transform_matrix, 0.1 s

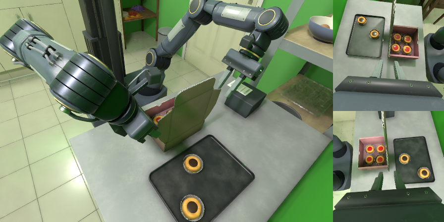R 525 -160 170, 1 53 -85, 100 -1 0, 30. L 530 120 170, -1 -53 -85, -100 2 0, 30. Base. Camera 750 -317 524, -51 46 -72, 61 79 7
right matrix: 0.010 1.000 0.008 0.525 0.849 -0.013 0.528 -0.160 0.528 0.002 -0.849 0.170; gripper: 0.030
left matrix: -0.014 -1.000 -0.009 0.530 -0.846 0.016 -0.534 0.120 0.534 0.000 -0.846 0.170; gripper: 0.030
base: 0.000 0.000 0.000

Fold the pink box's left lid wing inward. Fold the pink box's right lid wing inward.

right matrix: 0.018 1.000 0.012 0.526 0.849 -0.022 0.528 -0.144 0.528 0.000 -0.849 0.163
left matrix: -0.015 -1.000 -0.018 0.532 -0.848 0.022 -0.530 0.101 0.530 0.007 -0.848 0.163
